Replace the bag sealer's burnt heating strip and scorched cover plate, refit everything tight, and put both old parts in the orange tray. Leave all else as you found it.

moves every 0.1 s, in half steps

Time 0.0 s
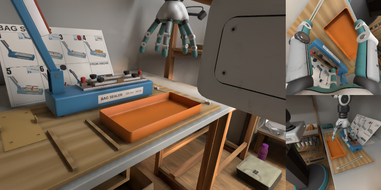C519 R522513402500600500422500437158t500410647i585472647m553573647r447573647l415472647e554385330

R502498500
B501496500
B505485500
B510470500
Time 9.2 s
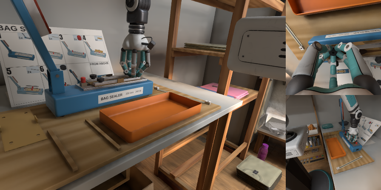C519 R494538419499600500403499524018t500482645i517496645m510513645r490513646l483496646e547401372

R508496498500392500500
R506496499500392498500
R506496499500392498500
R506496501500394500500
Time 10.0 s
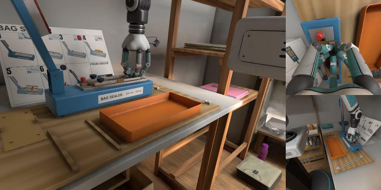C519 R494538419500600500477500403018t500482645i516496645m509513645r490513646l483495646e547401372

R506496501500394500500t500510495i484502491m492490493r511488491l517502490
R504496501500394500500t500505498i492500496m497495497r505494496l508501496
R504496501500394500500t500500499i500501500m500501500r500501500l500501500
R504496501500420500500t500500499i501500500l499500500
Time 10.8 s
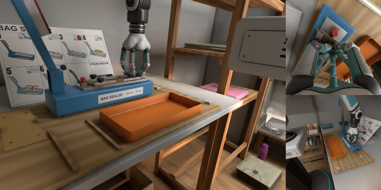C519 R494538419500600499528499404023t500479645i519495646m511515645r488515646l479495647e547401372

R502498501502606500500t500493501m504505501r496506500l495497500
R502498501502608500500i505498501m504505501r497505500l495497500
R502498500500608500500t500498501i503498501l498499501
R502498500500606500500m502502501
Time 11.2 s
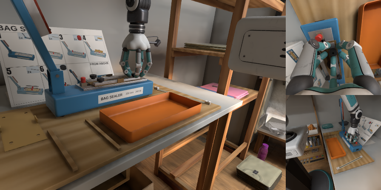C519 R494538419500600500452500412035t500473646i524493646m515520646r485520646l475492647e547401372

R504498499500606500500
R504498499500606500500i501499500
R502498500500608500500
R502498500500608500500
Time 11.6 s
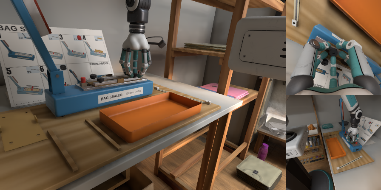C519 R494538419500600500404500473036t500474647i524492646m515521646r485521646l475492647e547401372

R502498500500606500500
R502498500500606500500
R502498500500606500500
R504498499500606500500
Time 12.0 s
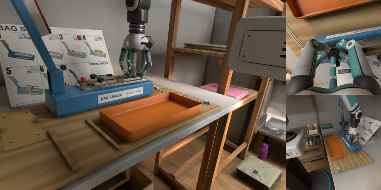C519 R494538419500600500412500548036t500474647i525492646m515521646r485521646l475492647e547401372

R504498499500608500500
R504498499500608502500
R502498500502606500500
R502498501500606500500
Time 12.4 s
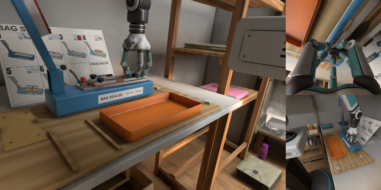C519 R494538419500600500473500596036t500474647i525492646m515521646r485521646l475492647e547401372

R502500500500606500500
R504500499500606500500
R504498499500606500500
R502498500500608500500
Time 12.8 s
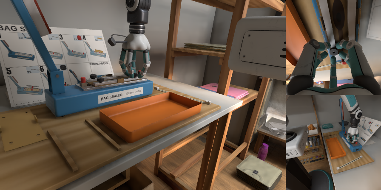C519 R494538419500600500549500587036t500474647i525492646m515521646r485521646l475492647e547401372

R502498500500608500500
R502498500502606500500
R504498501502606500500t500503500i498501500m498498500r501498500l504501500
R504498499500606502500t500507500i494502500m496495500r503496500l505501500
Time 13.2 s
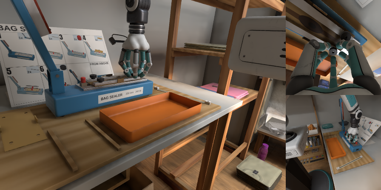C519 R494538419501600500596499527034t500475647i524492646m515520647r485520646l477493647e546402372

R504498499500590502500t500505500i491503500m497496500r505493500l506502499
R502498500500550500500t500505500i496502500m497496500r503497500l506502499
R502498500500516500500t500500499i495502500m497496500r503497500l505502500
Rt500502499i497501499m499498499r501499499l502501499
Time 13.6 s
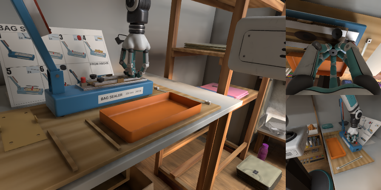C519 R494538419500600500600500495023t500479647i519494647m511515647r489516646l482494647e547401372

Rt500506497i491502495m496494496r504494496l506502496
R504498499500482500500t500510495i487504492m493491493r507490493l511503492
R504498499500442500500t500509496i488504493m494492495r506491495l511503494
R504496499500408500500t500509496i488504493m494492495r507491495l512504494
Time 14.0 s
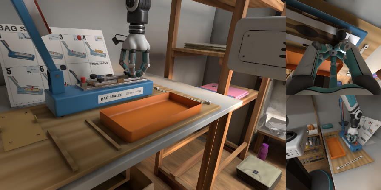C519 R494538419500600500597500522019t500481646i517495646m509514645r490514645l483494645e547401372

R504496499500394500500t500510495i487504492m494490494r507490494l512505493
R504496499500392500500i486504492r507490493l513505493
R504496499500392500500
R504496499500392500500l512504493
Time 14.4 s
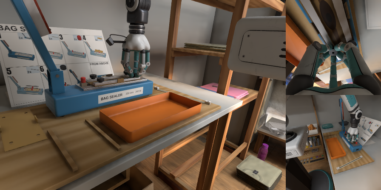C519 R494538419500600500553500585019t500481646i517495646m509514645r491514645l484495645e547401372

R506496499500390500500
R506496499500390500500
R506496499500392500500
R506496499500392500500
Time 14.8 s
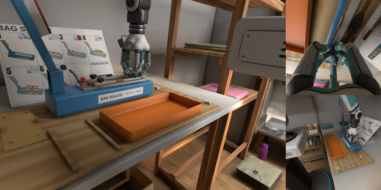C519 R494538419499600501476499597019t500481646i517495646m509514645r491514645l484495645e547401372

R506496499500392498500
R506496499500392498500m495489493l511504494
R506496499500390500500
R506496499500390500500
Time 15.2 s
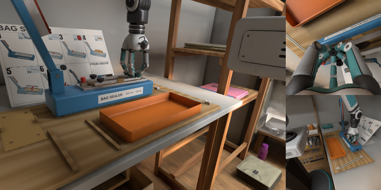C519 R494538419499600500414499550019t500482646i517495646m510514645r491515645l484495645e547401372

R506496499500392500500
R506496499500392498500
R506496499500392498500
R506496499500392500500i487502493r506488493
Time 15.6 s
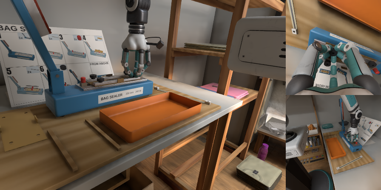C519 R494538419500600500403500474019t500482645i517495646m509514645r490515645l483496645e547401372

R506496501500392500500
R506496501500390500500
R506496501500390500500
R506496501500392500500
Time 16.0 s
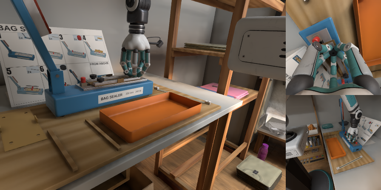C519 R494538419500600500451500413019t500482645i516495646m509514645r490515645l483496646e547401372

R506496501500392500500t500506497i492502496m497493496r504492495l508502496
R504496501500392500500t500501499i498501499m499498499r501498499l502501499
R504496501500402500500t500499500i501500500m500501500r500501500l500500499
R504496501500440500500m501501500l500500499
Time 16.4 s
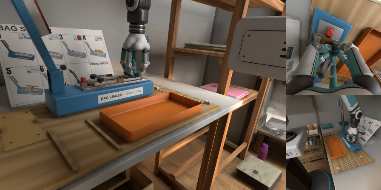C519 R494538419500600500521500402022t500480646i517495646m509515645r489516646l481495646e547401372

R504496499500488500500t500499500i501499500r500501500l500500499
R504498499500544500500i501499500m502500500l500500499
R504498499500586500500t500496500i504499500m503503500r498503500l497500500
R502498500500606500500i504499500r497504499l497499500
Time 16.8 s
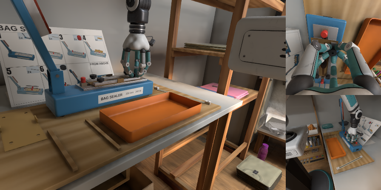C519 R494538419500600500483500402026t500478646i519494646m511517645r488518646l479495646e547401372

R502498501500608500500l497498500
R502498501500608500500i502499500r499502500
R502498500500608500500t500499500i503499500m502502501r499501501
R502498500500608500500t500499500
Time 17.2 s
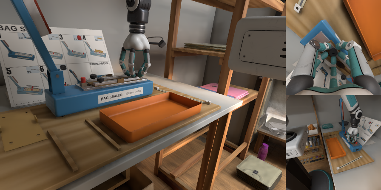C519 R494538419500600500417500444032t500476646i523493646m513519645r486520646l477493646e547401372

R504498499500608500500t500498501i503499501m502502501r499501501l499499501
R504498499500608500500
R502498500500608500500
R502498500500608500500
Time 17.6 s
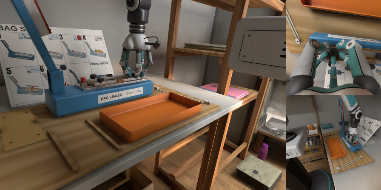C519 R494538419500600500402500520035t500474647i525492647m514520646r485521646l475492647e547401372

R502498500500608500500r499500500
R504498499500608500500
R504498499500608500500
R504498499500608500500
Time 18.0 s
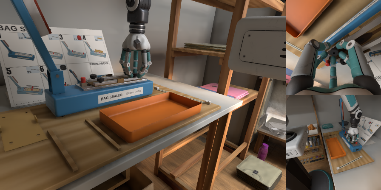C519 R494538419500600500446500584035t500474647i525492647m514520646r485521646l475492647e547401372

R502498500500608500500
R502498500500608500500
R502498500500608502500
R502498501500608502500
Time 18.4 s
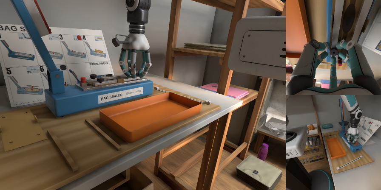C519 R494538419500600500522500598035t500474647i525492647m514520646r485521646l475492647e547401372

R504498501500608500500
R504498499500608500500
R502498500500608500500
R502498500500608500500
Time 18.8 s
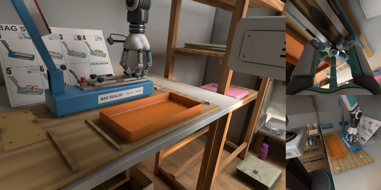C519 R494538419500600500585500552035t500474647i525492647m515520646r485521646l475492647e547401372

R502498500500608500500
R504498499500608500500t500502500i498500500r501499500l501500500
R504498499500608500500t500506500i495501500m498497501r503497500l505501500
R502498500502604500500m496494501r505494500
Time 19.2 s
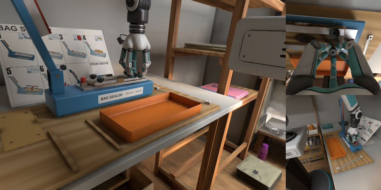C519 R494538419500600500597500476031t500477647i522493647m514520647r486520646l478493647e547401372

R502498500502572500500t500506500i495502500m498496500r503496500l505502500
R502498500500526500500t500506500i495502500m497495500r503496500l505502500
R504498499500470500500t500502499i497501500m499498499l503501500
R504500499500422500500t500504497i496501497m496495497r503496497l505501497
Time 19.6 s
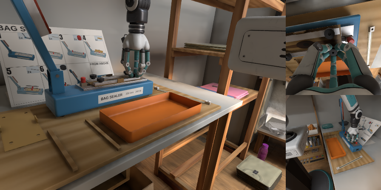C519 R494538419500600500596500471022t500480648i518495647m511515647r489515647l481493647e546401372

R504500499500396500500t500508495i491503494m493491494r506492495l510504494
R504498499500392500500t500511494i487504492m491488492r508489492l514506491
R504496499500392500500l512506492
R504496499498392500500m492489493r506491494
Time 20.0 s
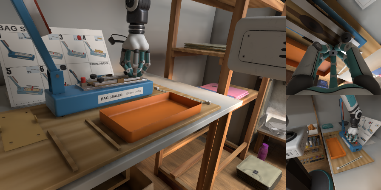C519 R494538419500600501588499548019t500482646i517495645m510514646r491514645l483493645e546401372

R504496499498392500500i488502494l511507493
R506496499500392500500
R506496499500392500500
R506496499500392500500
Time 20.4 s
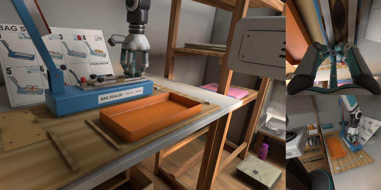C519 R494538419500600501527499596019t500482646i517495645m511514646r491514645l483494645e547401372

R506496499498392500500
R506496499498392500500
R506496499500392500500
R506496499500392500500i488502493m492488492r505490494
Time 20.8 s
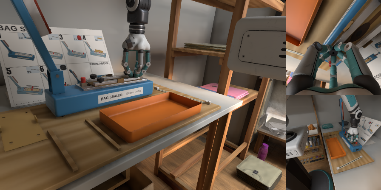C519 R494538419499600500450499587019t500482646i517495645m511514646r491514645l483494645e547401372

R506496499500392498500
R506496499500392498500
R506496499500392500500
R506496499500392500500
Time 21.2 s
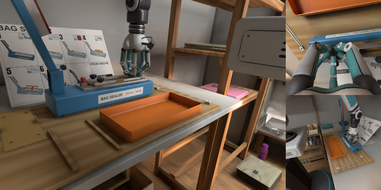C519 R494538419499600500403500525019t500483646i516495645m511514646r490514645l483494645e547401372

R506496499500392500500
R506496501500392500500
R506496501500392500500
R506496501500392500500
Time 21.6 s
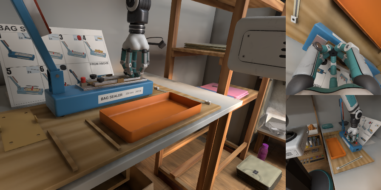C519 R494538419499600500414499448019t500483646i516496645m510514646r490514645l483494645e547401372

R506496501500392498500
R504496499500392500500t500508496i489501495m492487492r507489493
R504496499500390500500i490500495m492488492
R504496501500392500500t500504498i495500498m496494497r503495497l505503497
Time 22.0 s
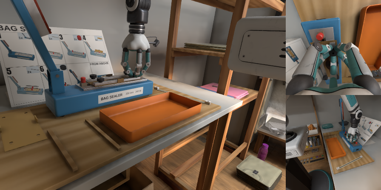C519 R494538419500600499478500403019t500482646i516495645m510514646r490514645l483494645e547401372

R504496501500392500500t500501500i500500499m500501500r500501500l500501500
R504496499500416500500t500500499i501500500l499500500
R504496499500458500500t500500499m501501500r500501500
Rt500499500i501500500m501500500r500501500
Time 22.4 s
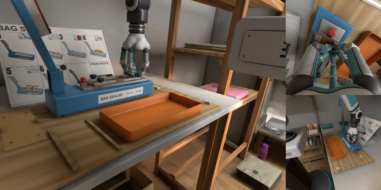C519 R494538419501600499525499403022t500481646i517495645m510516646r488516646l480493646e547402372

Rt500499500i502499500m502501500r499501500l499501499
R504498499t500494500i505498500m504504500r497505500l496500499
Rt500494500i506498501m504505500l494499500
Ri505498501l494499500
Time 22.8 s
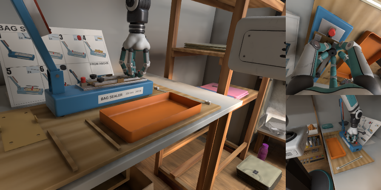C519 R494538419501600499525499403032t500475646i522494645m514519646r486519646l476492646e547401372

Ri503498501r499502501l497499501
R502498500500524502500r499501501l500500501
R502498500500566502500i501499501
R502498501500596500500
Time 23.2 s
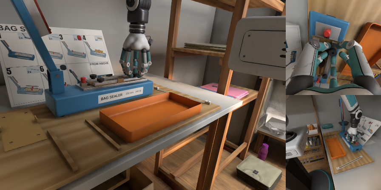C519 R494538419500600500494500400035t500474646i524492646m515521646r485521647l475492647e547401372

R502498501500606500500
R502498500500608500500
R504498499500608500500
R504498499500608500500
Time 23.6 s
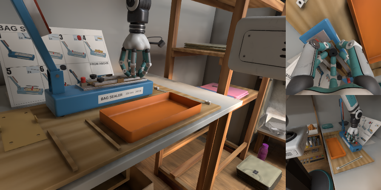C519 R494538419500600500425500434035t500474646i524492647m515521646r485521647l475492647e547401372

R504498499500608500500
R502498500500608500500
R502498500500608500500
R502498500500608500500
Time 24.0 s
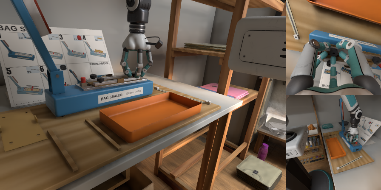C519 R494538419500600500400500508035t500474646i524492647m515521646r485521647l475492647e547401372

R504498499500608500500
R502498500500608500500
R502498500500608500500
R502498500500608500500
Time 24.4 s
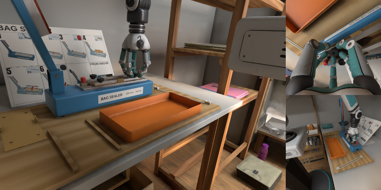C519 R494538419500600500436500577035t500474646i524492647m515521646r485521647l475492647e547401372

R504498499500608500500
R504498499500608502500
R504498501500608502500
R502498501500608500500
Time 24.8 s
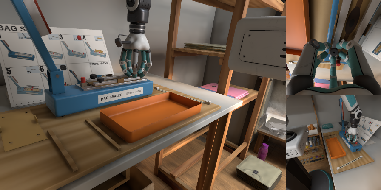C519 R494538419500600500511500599035t500474646i524492647m515521646r485521647l475492647e547401372

R502498500500608500500
R502498500500606500500
R504498499500606500500
R504498499500608500500
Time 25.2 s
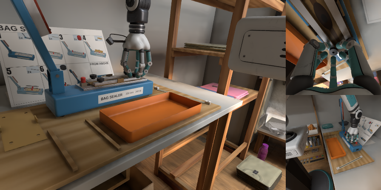C519 R494538419501600500578500563035t500474646i524492647m515521646r485521647l475492647e547401372

R502498500500608502500t500503500i497501500m499498500r502497500l503501500
R502498500500608502500t500506500i495502500m497496500r503496500l505502500
R504498499500592500500t500504500m495493500r503496500
R504498499500550500500t500505500i495502500m497497500r503496500l505502500
